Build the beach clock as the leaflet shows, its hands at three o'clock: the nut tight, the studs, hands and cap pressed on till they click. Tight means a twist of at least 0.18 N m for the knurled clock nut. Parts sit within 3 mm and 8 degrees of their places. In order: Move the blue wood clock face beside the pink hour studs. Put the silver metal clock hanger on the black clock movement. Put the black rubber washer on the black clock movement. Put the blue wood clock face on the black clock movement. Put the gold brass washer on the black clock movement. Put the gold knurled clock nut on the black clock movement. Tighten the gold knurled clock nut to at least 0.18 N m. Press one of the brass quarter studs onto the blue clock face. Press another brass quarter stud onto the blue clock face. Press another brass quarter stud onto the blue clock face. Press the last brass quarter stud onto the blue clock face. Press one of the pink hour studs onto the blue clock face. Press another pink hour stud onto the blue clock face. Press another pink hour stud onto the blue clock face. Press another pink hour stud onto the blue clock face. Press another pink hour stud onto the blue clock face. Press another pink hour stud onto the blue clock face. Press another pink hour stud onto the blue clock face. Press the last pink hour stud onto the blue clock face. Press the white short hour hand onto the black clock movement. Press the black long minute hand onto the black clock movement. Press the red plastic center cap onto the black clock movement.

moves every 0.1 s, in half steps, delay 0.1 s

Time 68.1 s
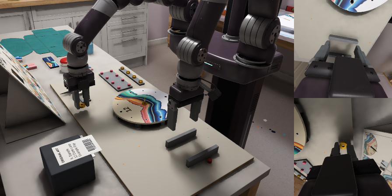C531 R441630450500600500417500444025e485536491 L527620411500600500583500556080e557504435

hold
hold
R516496504500488500500 L499500508507490499460
R534490506500470500500 L496500516514476497460
R558484507500448500500 L491502527524456495460
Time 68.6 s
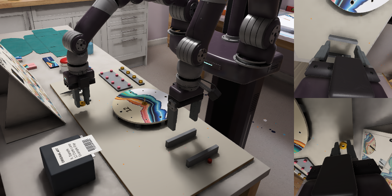C531 R443630451500600500422500438025e486532491 L527621412501600504580497560050e556504434

R580480510500430500500 L486504538535440495467
R593480511500420500500 L481504542539432495500
R595478511500416500500 L479504541542428493500
R595478511501416498500 L477504540544428492500
R597478512503416499500 L476502542544428492500
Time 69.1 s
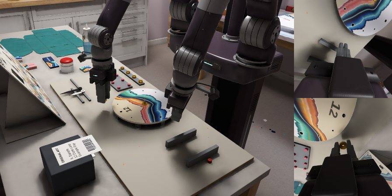C531 R466625453499600499481499402025e500517492 L522622421495593536531467589003e553511426

R597480512503414499500 L474500541544426494500
R597480512501416498500 L476500538544428494500
R590484512501422498500 L477500534539434495500
R579488509501430498500 L480502526532444496500
R556494506501448498500 L486504518523460497500
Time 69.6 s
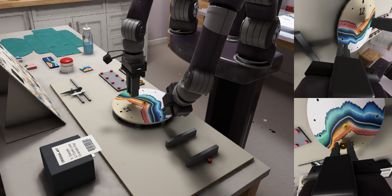C531 R491620456499600500556500417025e514507494 L515623431469576557472435571003e554517420

R537500505500466500500 L493508512516474498500
R520508504498484499500 L494512508
R507512503 L498516506
R501510503501500498500
L501502503
